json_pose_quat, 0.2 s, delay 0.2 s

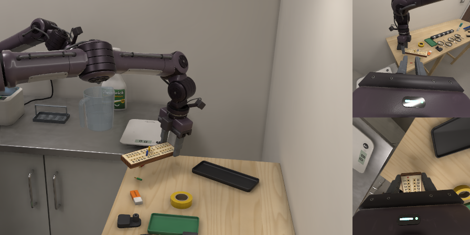R 646 -201 953, -7 16 -98, 13 -98 -17, 56. L 506 4 1144, 36 -84 -41, -93 -36 -8, 20. Camera -79 -1338 1638, 50 77 -40, 84 -54 3
{"right": {"position": [0.646, -0.201, 0.953], "rotation": [0.083, -0.994, -0.067, 0.028], "gripper": 0.056}, "left": {"position": [0.506, 0.004, 1.144], "rotation": [0.279, 0.681, -0.490, 0.467], "gripper": 0.020}}

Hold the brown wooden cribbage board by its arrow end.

{"right": {"position": [0.639, -0.221, 0.956], "rotation": [0.107, -0.991, 0.075, 0.041], "gripper": 0.040}, "left": {"position": [0.525, -0.085, 1.111], "rotation": [0.219, 0.731, -0.506, 0.402], "gripper": 0.014}}
